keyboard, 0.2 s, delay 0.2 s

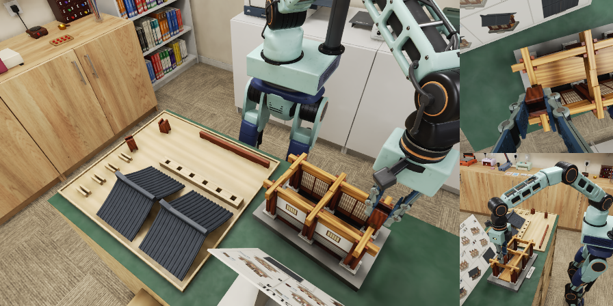R 276 504 304, 0 100 0, -75 -1 66, 25. Base. Camera 691, -4 72 69, 100 6 0

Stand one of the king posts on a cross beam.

> f3 x10
